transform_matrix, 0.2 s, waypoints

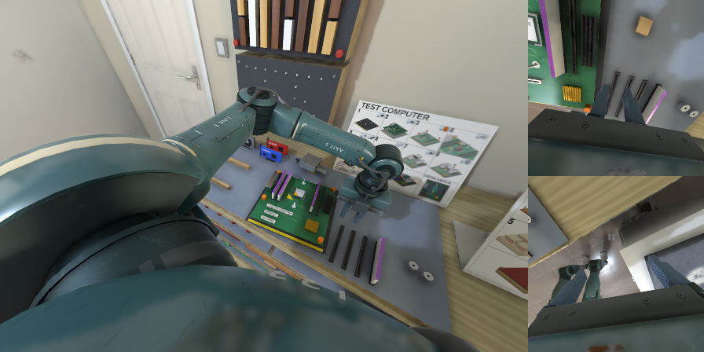R 362 -380 216, 0 0 -100, 0 -100 0, 110. L 471 91 95, 0 1 -100, 31 -95 -1, 26. Base. Head 46 44. Camera 86 59 545, 50 51 -70, 72 -69 0
right matrix: 1.000 0.000 0.000 0.362 0.000 -1.000 0.000 -0.380 0.000 0.000 -1.000 0.216; gripper: 0.110
left matrix: 0.952 0.305 -0.003 0.471 0.305 -0.952 0.009 0.091 0.000 -0.010 -1.000 0.095; gripper: 0.026
base: 0.000 0.000 0.000
head: 0.805 0.775

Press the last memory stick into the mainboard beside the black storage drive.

right matrix: 1.000 0.000 0.000 0.361 0.000 -1.000 0.001 -0.380 0.000 -0.001 -1.000 0.216
left matrix: 0.960 0.280 0.004 0.465 0.280 -0.960 0.003 0.042 0.004 -0.002 -1.000 0.095
base: 0.000 0.000 -0.001
head: 0.802 0.775
